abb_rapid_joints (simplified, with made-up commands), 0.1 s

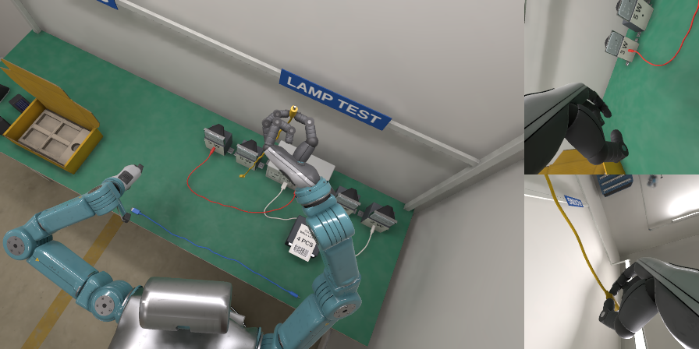R joints 157 19 -56 54 93 -39 -98, 586 -89 770, 87 12 48, -13 99 -1, 1, tips 18 35 106, 19 58 108, 7 45 63. L joints 129 79 -74 130 75 -94 22, 506 375 190, 12 42 -90, -96 27 0, 15, tips 17 -26 106, 17 -68 107, 6 -43 74. Torso joints 88. Base. Camera 251 -105 1289, 36 5 -93, 31 -95 6
T_ROB_R: MoveAbsJ [156.7,19.3,-56.2,53.7,92.8,-39.4,-98.1], v10, fine, tool0;
T_ROB_R: g_MoveTo 0.8;
T_ROB_R: Set_thumb [17.9,35.4,106.0];
T_ROB_R: Set_index [18.7,57.7,107.5];
T_ROB_R: Set_middle [6.6,44.7,63.0];
T_ROB_L: MoveAbsJ [128.9,79.3,-74.0,130.2,74.6,-93.7,22.3], v10, fine, tool0;
T_ROB_L: g_MoveTo 15.2;
T_ROB_L: Set_thumb [17.4,-25.7,106.3];
T_ROB_L: Set_index [17.3,-68.4,107.4];
T_ROB_L: Set_middle [6.2,-43.3,73.8];
Set_torso [88.2];
Set_base [0.0,0.0,0.0];

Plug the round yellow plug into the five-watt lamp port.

T_ROB_R: MoveAbsJ [154.4,23.2,-51.6,59.3,98.2,-42.8,-98.9], v300, fine, tool0;
T_ROB_R: g_MoveTo 0.0;
T_ROB_R: Set_thumb [18.6,38.9,105.2];
T_ROB_R: Set_index [19.4,53.8,105.5];
T_ROB_R: Set_middle [6.6,44.7,62.9];
T_ROB_L: g_MoveTo 15.6;
T_ROB_L: Set_thumb [17.3,-25.5,106.3];
T_ROB_L: Set_middle [6.3,-43.3,73.9];
Set_base [-0.1,-0.1,0.0];
